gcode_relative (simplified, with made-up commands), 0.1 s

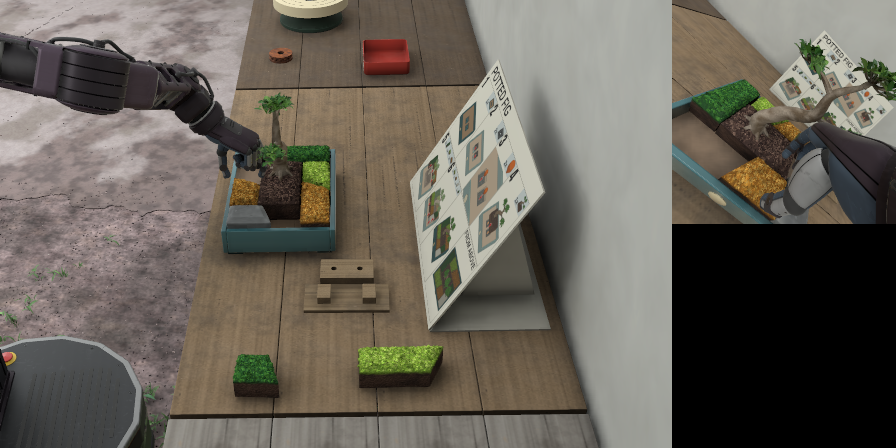R 543 -69 110, 0 -1 -100, 99 -12 0, 32, tips 13 8 104, 12 70 105, 5 36 63, -8 33 55, -18 33 50. Base. Camera 581 -1389 957, 8 80 -59, 99 -11 -2

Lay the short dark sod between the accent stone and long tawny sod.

G91 G1 X-1.8 Y-2.1 Z0.3 A0.3 B0.2 C-0.5 S40.6
M100 (thumb) 0.0 -4.6 0.0
M100 (index) 0.0 4.4 0.0
